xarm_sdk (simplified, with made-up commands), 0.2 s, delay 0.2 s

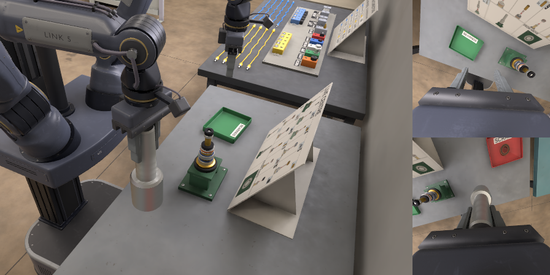R 451 -248 309, 0 -1 -100, -20 -98 1, 40. L 475 204 292, 0 0 -100, 31 -95 0, 60. Base. Camera 715 -659 747, -25 73 -64, 92 38 8
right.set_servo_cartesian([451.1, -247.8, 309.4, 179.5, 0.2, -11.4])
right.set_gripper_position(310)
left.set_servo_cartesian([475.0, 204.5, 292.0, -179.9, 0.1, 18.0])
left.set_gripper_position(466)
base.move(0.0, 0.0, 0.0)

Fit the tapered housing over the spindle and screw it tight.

right.set_servo_cartesian([464.8, -166.8, 362.9, 179.9, 0.0, 4.7])
right.set_gripper_position(2)
left.set_servo_cartesian([467.8, 259.1, 300.3, -179.9, 0.2, 35.1])
base.move(0.0, 0.1, 0.0)
